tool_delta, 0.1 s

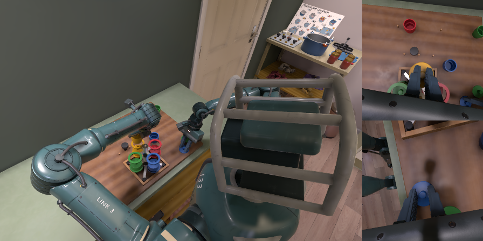R 90 807 622, -25 94 -25, -72 0 70, 21. L -119 648 564, -30 86 41, 82 1 58, 10. Base. Camera 849, 7 71 70, 100 -9 0

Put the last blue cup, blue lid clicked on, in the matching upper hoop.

R500500500500500500479 L500500500500500500490 B500500500
